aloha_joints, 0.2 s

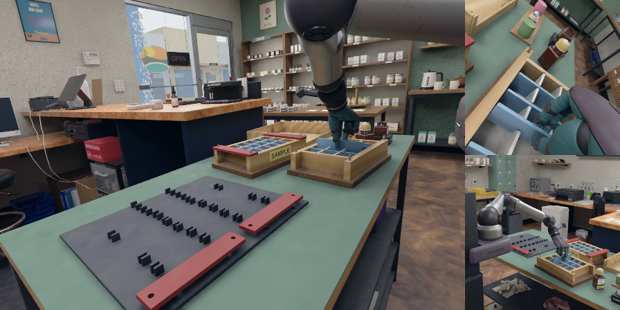R joints -39 82 -74 113 65 40 40, 431 -218 89, 1 -1 -100, -15 -99 1, 0, tips 15 39 124, 24 54 126, 6 54 125, -10 41 59, -20 38 56. Torso joints 757. Base. Camera 178 621 291, 62 -74 -26, -78 -63 -8
[-0.678, 1.438, -1.299, 1.969, 1.142, 0.700, 0.691, 0.00, 0.015, 0.039, 0.124, 0.024, 0.054, 0.126, 0.006, 0.054, 0.125, -0.010, 0.041, 0.059, -0.020, 0.038, 0.056, 0.757, 0.000, 0.000, 0.000]

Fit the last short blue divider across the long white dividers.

[-0.675, 1.452, -1.286, 1.965, 1.159, 0.693, 0.691, 0.00, 0.016, 0.050, 0.120, 0.023, 0.048, 0.123, 0.005, 0.048, 0.122, -0.010, 0.041, 0.058, -0.020, 0.038, 0.056, 0.757, 0.000, 0.000, 0.000]
